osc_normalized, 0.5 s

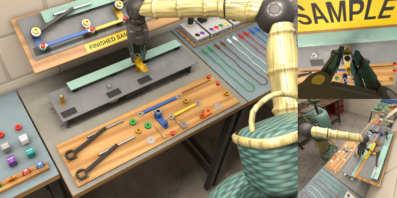R 853 -232 175, 1 -1 -100, -44 -90 1, 30. Camera -17 416 1120, 51 -42 -75, -61 -79 3

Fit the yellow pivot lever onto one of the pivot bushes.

[-0.001, 0.005, -0.068, 0.000, 0.000, 0.001, 0.99]
